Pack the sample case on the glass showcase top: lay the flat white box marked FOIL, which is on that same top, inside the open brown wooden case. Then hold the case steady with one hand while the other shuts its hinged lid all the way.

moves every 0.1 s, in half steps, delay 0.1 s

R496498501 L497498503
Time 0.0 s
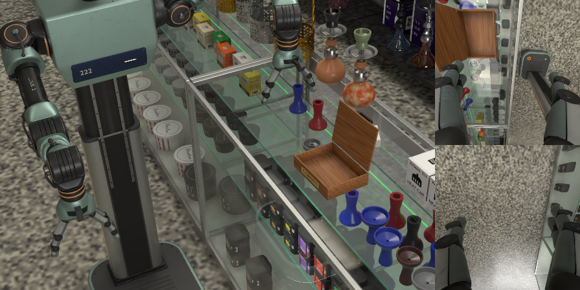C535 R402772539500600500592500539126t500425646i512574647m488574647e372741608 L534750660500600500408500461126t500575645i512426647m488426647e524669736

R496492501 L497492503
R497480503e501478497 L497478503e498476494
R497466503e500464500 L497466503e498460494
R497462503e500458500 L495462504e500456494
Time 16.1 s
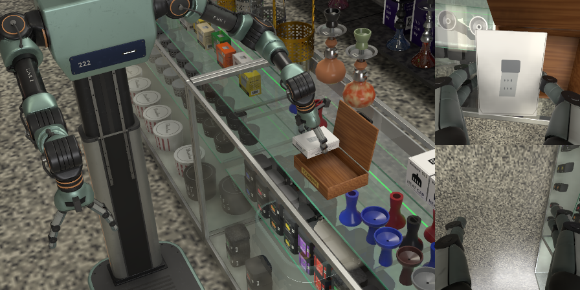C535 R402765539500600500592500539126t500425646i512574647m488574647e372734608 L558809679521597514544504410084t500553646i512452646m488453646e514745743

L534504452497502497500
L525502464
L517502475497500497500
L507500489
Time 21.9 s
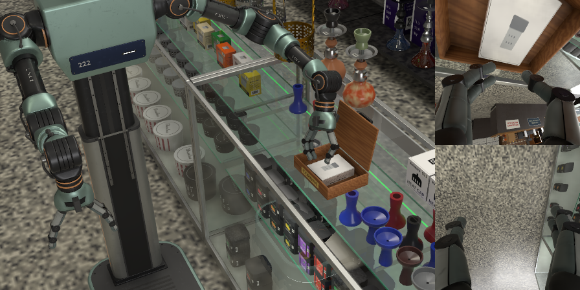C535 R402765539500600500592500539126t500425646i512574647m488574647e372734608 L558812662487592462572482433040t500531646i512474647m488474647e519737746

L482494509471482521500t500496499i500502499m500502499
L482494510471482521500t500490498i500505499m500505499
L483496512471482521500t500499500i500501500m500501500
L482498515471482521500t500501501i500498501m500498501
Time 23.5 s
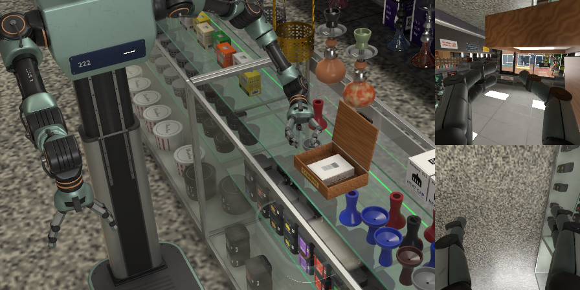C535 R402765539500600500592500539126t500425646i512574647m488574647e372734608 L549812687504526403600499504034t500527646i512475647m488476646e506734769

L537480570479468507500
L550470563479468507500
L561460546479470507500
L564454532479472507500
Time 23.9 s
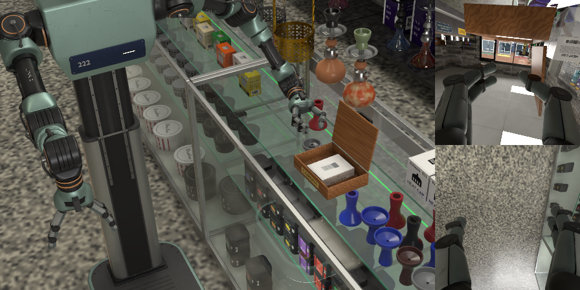C535 R401765539500600500592500539126t500425646i512574647m488574647e372734608 L557808700523514404597506524034t500527646i512475647m488475646e503734773

L559456517483476506500
L548460509485482505500
L535468503487488505500
L522478501491492503500
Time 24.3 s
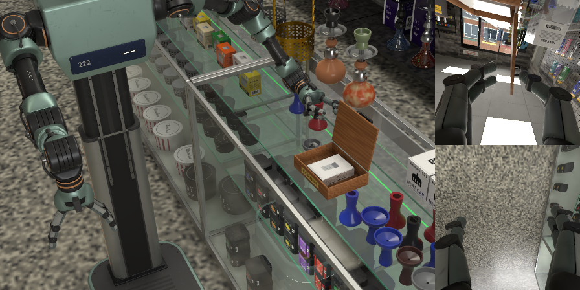C535 R402765539500600500592500539126t500425646i512574647m488574647e372734608 L571800705539504408591515539034t500527646i512475647m488475646e505732772

L509488501496494499500
L501494502
hold
hold
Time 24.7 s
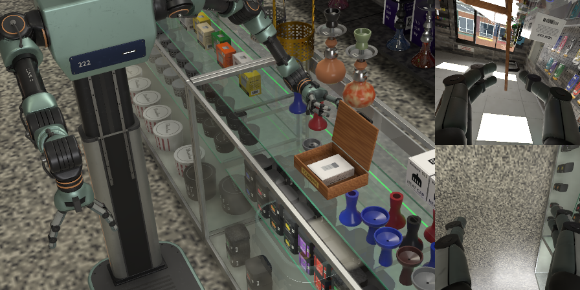C535 R402765539500600500592500539126t500425646i512574647m488574647e372734608 L574797705543500410589517542034t500527646i512475647m488475646e506731772

L507496483t500495500i500505500m500505500
L515496463
L522496448t500494500i500505500
L526498440t500495500i500505500m500505500
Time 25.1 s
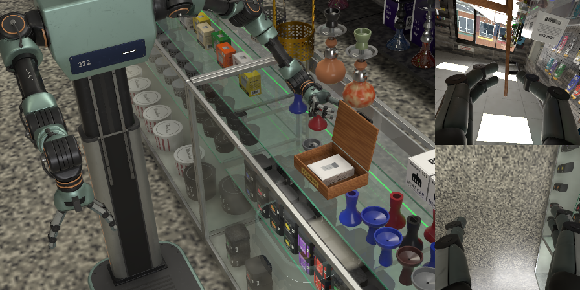C535 R401765539500600500592500539126t500425646i512574647m488574647e372734608 L577797700543500410589517542026t500523646i512479647m488479646e506733770

L528498435t500493498i500505499m500505499
L527496438t500498500i500502500m500503500
L523496450t500493498i500505499m500504499
L515498465t500501501i500500501m500500501
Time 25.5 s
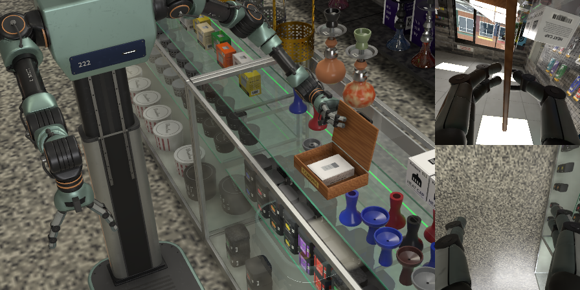C535 R402765539500600500592500539126t500425646i512574647m488574647e372734608 L583797687543500410589517542017t500517645i512483646m488483646e507739764

L506498481
hold
Li500499500
L497496503
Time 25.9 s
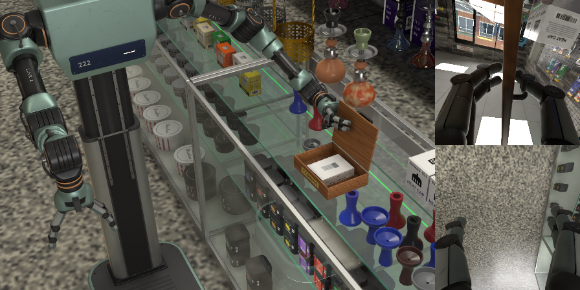C535 R402765539500600500592500539126t500425646i512574647m488574647e372734608 L585797682543500410589517542017t500517646i512484647m488483647e507742760

Lt500495500i500506500m500505500
Li500506500m500506500
Lt500495500m500506500
Lt500495500i500506500m500506500
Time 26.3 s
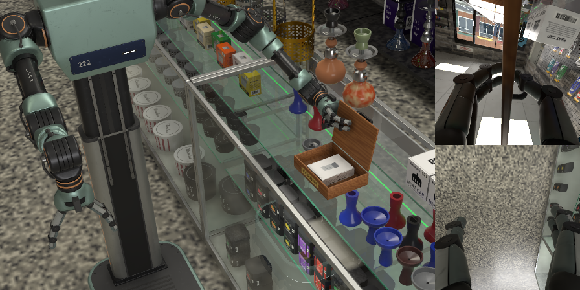C535 R402765539500600500592500539126t500425646i512574647m488574647e372734608 L585797682543500410589517542009t500514646i512488647m488487647e507742760

Lt500495500i500506500m500506500
Lt500495500i500501499m500501499
Lt500499500i500503499m500503499
Lt500489494i500510495m500510495
Lt500480488i500519491m500519491
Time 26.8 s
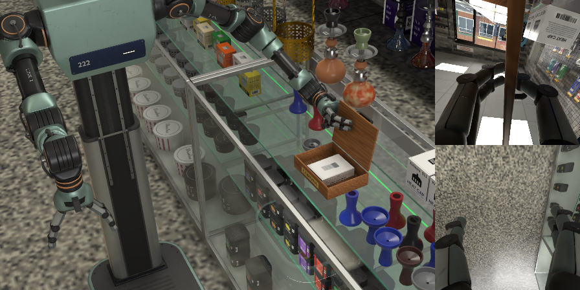C535 R401765539500600500592500539126t500425646i512574647m488574647e372734608 L585797683543500410589517542004t500510646i512490648m488490648e507742760

Lt500473483i500524487m500524487
Li500523488m500523488
Lt500475485
hold
L496492501499500503500
L496482499498500505500
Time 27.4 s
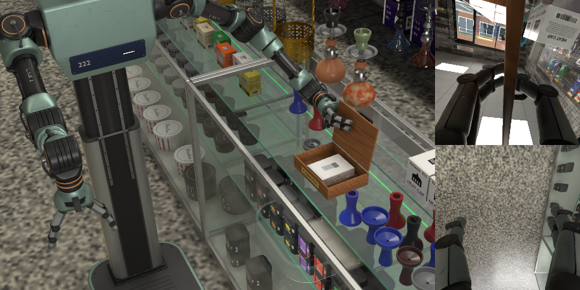C535 R402765539500600500592500539126t500425646i512574647m488574647e372734608 L585797682543500410589517542000t500508645i512491646m488491646e507742760

L493470498496500508500
L492460496494500508500
L492458494493500511500
L492458494493500511500i500520490m500524488
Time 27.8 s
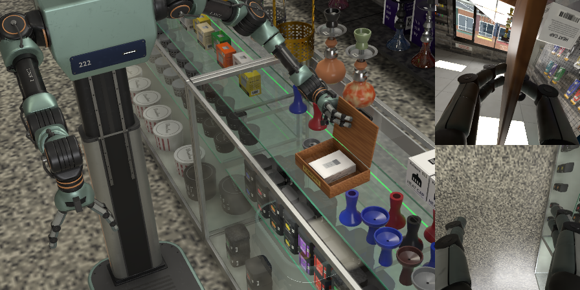C535 R402765539500600500592500539126t500425646i512574647m488574647e372734608 L585793682543501410588523542000t500508645i512493646m488490647e510736763

L490462497494502508500
L492470496494502508500t500475484i500518491m500527486
L493478498
L494488500497500503500
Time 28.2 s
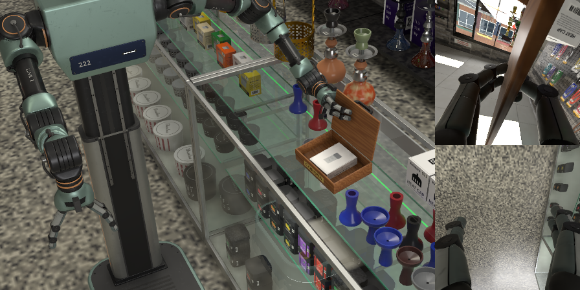C535 R402765539500600500592500539126t500425646i512574647m488574647e372734608 L584787681542501409587529541000t500508645i512494646m488489648e514727764

hold
hold
hold
hold
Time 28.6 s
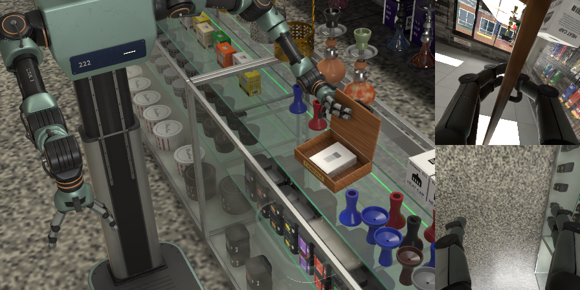C535 R402765539500600500592500539126t500425646i512574647m488574647e372734608 L584785681542501409586531540000t500508644i512494646m488489648e515725764

hold
L494492502
hold
hold
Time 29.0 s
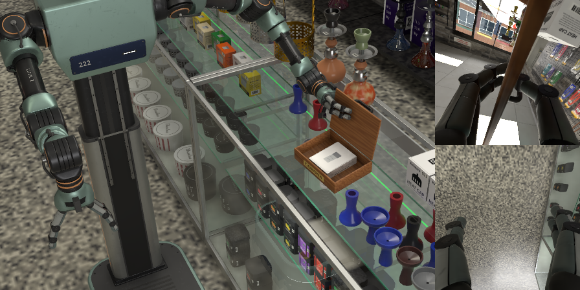C535 R402765539500600500592500539126t500425646i512574647m488574647e372734608 L584785681542501409586531540000t500508644i512494646m488489648e515725764

hold
Rt500498499i500502499m500502499 Lt500475485i500517491m500528484
Rt500491495i500509496m500509496
Rt500482488i500519489m500519489
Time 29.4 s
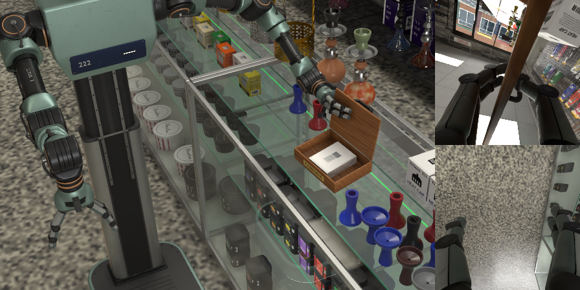C535 R402765539500600500592500539126t500425646i512574647m488574647e372734608 L583785681542501409586531540000t500508644i512494646m488489648e515725764

Rt500477482i500525484m500525484
Rt500480484i500521485m500521485
hold
hold
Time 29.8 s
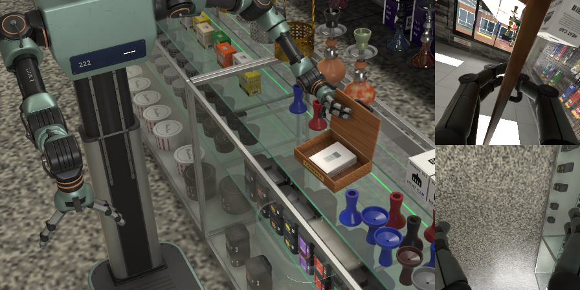C535 R402765539500600500592500539126t500406633i512593636m488593636e372734608 L583785681542501409586531540000t500508644i512494646m488489648e515725764

hold
hold
R503506508502500495500 L489492493498504501500
R510514516507502489500 L481488483498508501500
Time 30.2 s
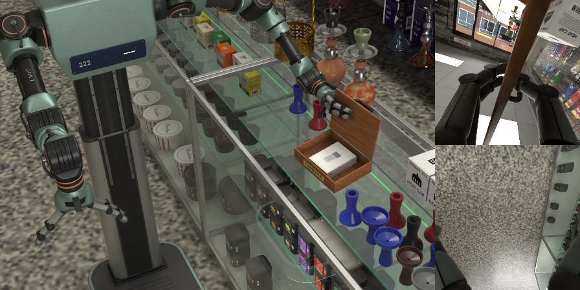C535 R402765539500600500592500539126t500398626i512601630m488601630e372734608 L583785681542501409586531540000t500508644i512494646m488489648e515725764

R517524524512504485500 L474486475499512503500
R523528530515506482500 L470484468499514503500
R528534537520508478500 L463480460497518503500
R529536541524510477500 L458476453496522501500
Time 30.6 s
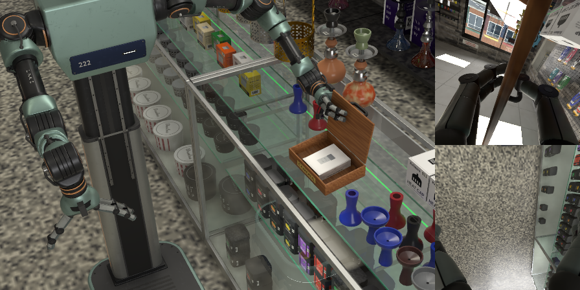C535 R407771545511599509592486536126t500398625i512601630m488601630e371736609 L578784674534501406589532532000t500508644i512494646m488489648e516724764

R528534543526510476500 L452474447498526501500
R523528543527512476500 L448470444499528503500
R521524541527512476500 L443466441499530503500
R518520540528512477500 L443462441497530503500t500476486i500516492m500529483
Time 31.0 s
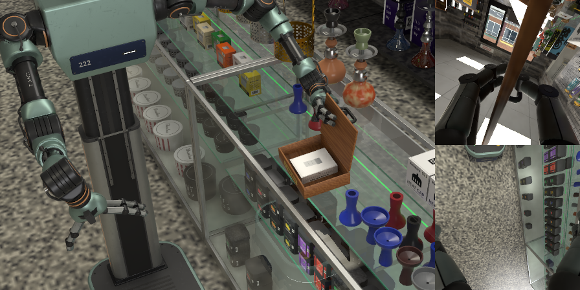C535 R414777553527593524591467525126t500398625i512601630m488601630e368741611 L570780664518500402593532517000t500508644i512494646m488489648e517724761

R516514539529514479500 L444462443497530503500
R511512538529514479500 L445460445499530503500
R511508537529514479500 L443456448499530503500
R511504537531514481500 L441452447499530503500
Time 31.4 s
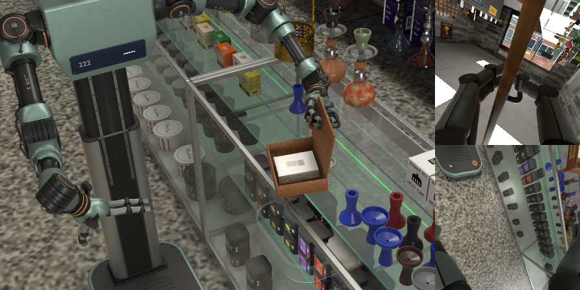C535 R418781561544581539586450508126t500398625i512601630m488601630e364745612 L558773651496500400594533496000t500508644i512494646m488489647e519725758

R508498535531512481500 L439450447499530503500
R506498534532512482500 L440448449499530504500
R507494532532512482500 L440446449499530504500
R506492530530512483500 L440444451499530503500
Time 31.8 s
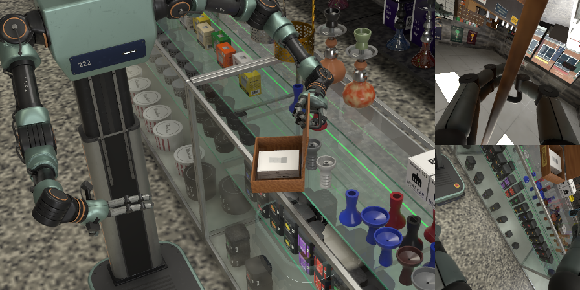C535 R422781569559562552578439484126t500398625i512601630m488601630e361748614 L545762638471499404590535473000t500508644i512494646m488489647e520727754

R504488530532512482500 L438442452499528503500
R504486528532510482500 L437438452499528504500
R505484526532508482500 L435436453498530505500
R505482526533508484500 L435432453498530505500
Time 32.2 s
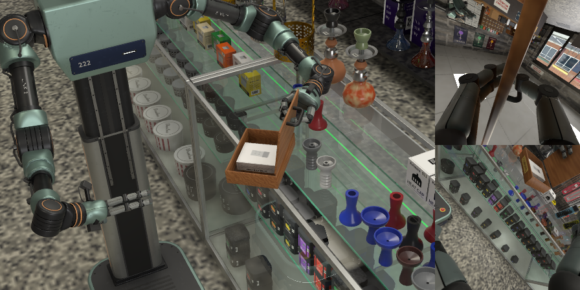C535 R424778575570541558568436463126t500398625i512601630m488601630e358752616 L532751627452498413582535454000t500508644i512494646m488489647e520735747

R504478524535508484500 L435432453499528504500
R504476524535508484500 L431428454501528504500
R502476523534506482500 L432428456499526504500
R501474521534506482500 L433430460499526504500
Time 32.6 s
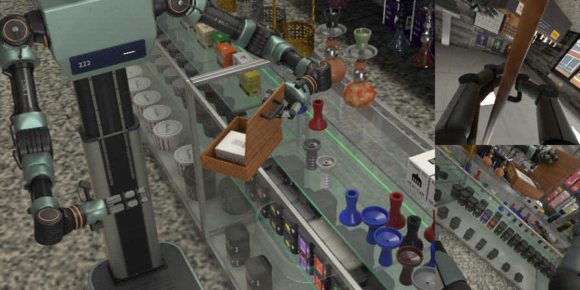C535 R426774579576521561559440446126t500398625i512601630m488601630e356755619 L520739618436497423571536439000t500508644i512494646m488489647e518744733

R502474518535504484500 L432430463499526504500
R504474518532502482500 L431430461499524504500i500515493m500530482
R502474518532502482500 L431430461501522504500
R502474516534502482500 L429432461501522504500
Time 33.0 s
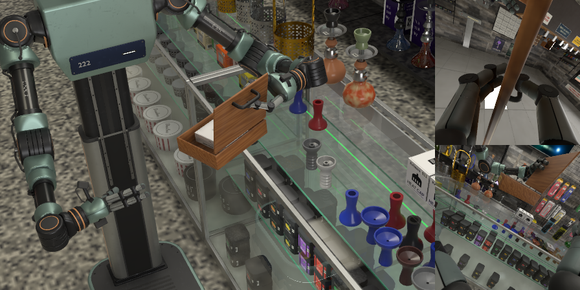C535 R427768583579492560549450429126t500398625i512601630m488601630e356758622 L503723608421495438556537426000t500508644i512494646m488489647e514750714

R501472515534500482500 L427434462499520504500
R501472515534500482500 L425436461500520506500
R500470513532500482500 L422440460502518506500
R498472513532498482500 L422444458501516504500
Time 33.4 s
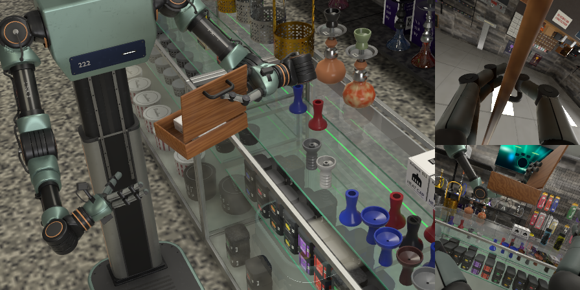C535 R428762585577468555543463418126t500398625i512601630m488601630e356761626 L488710599413493451543538418000t500508644i512494646m488489647e507751693

R498474511531496481500 L420452454501516504500
R497476510533496480500 L418460453501514504500
R496476508533496480500 L414470448502512506500
R496478506531496481500 L416480447501508504500
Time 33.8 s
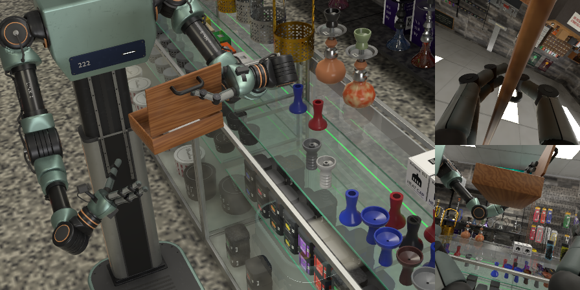C535 R428756587570445546541478412126t500398625i512601630m488601630e359763630 L471701589408492462533539414000t500508644i512494646m488489647e496748674

R494480506531496479500 L423490451501506504500
R494482506531496479500 L431500454501504504500
R493484505528496482500 L444508460
R495486504524496483500 L455508467503500503500
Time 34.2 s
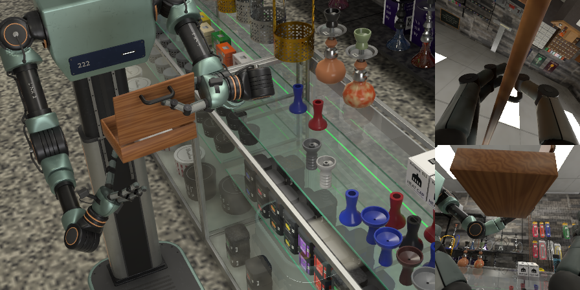C535 R426753586561429535541490410126t500398625i512601630m488601630e361765635 L457700579407490466528540413000t500508644i512494646m488489647e483745663

R495488504519496487500 L469508477
R497492503514496491500 L478506485
L487502494501500502500
Lm500531481
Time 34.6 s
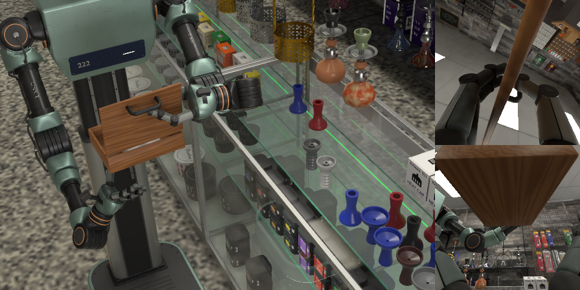C535 R426751586552418525544500410126t500398625i512601630m488601630e363767638 L449703572406490466527541413000t500508644i512494646m488489647e477743659

L499496504503500501500
hold
hold
hold
